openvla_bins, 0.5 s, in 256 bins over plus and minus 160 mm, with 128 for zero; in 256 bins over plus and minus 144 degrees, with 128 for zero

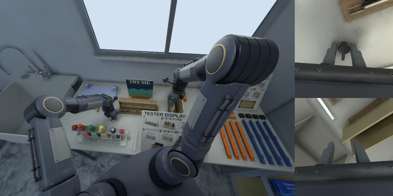R 169 29 718, 0 61 79, 58 -64 50, 42. L -261 151 871, -1 61 79, 87 39 -29, 30. Base. Head -25 52. Camera 797, 0 -61 -79

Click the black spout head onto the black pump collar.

128 128 128 128 128 128 96 128 122 120 128 128 128 35 128 128 128 128 128
